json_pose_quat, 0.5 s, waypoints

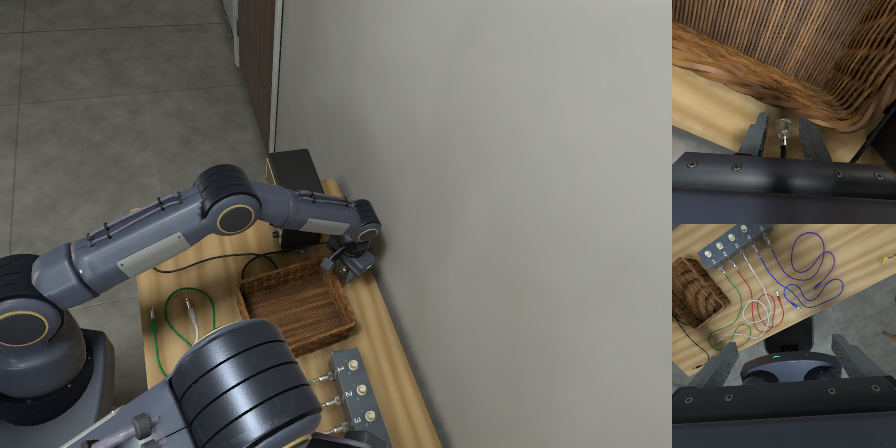R 446 2 1285, 0 0 -100, 0 -100 0, 110. L 577 502 797, 0 0 -100, -75 66 0, 36. Base. Camera 463 -68 1791, 7 58 -81, 98 9 15
{"right": {"position": [0.446, 0.002, 1.285], "rotation": [0.001, 1.000, 0.000, -0.001], "gripper": 0.110}, "left": {"position": [0.577, 0.502, 0.797], "rotation": [0.000, -0.411, 0.912, 0.002], "gripper": 0.036}, "base": [0.000, 0.000, 0.000]}

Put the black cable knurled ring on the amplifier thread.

{"left": {"position": [0.576, 0.501, 0.799], "gripper": 0.032}}
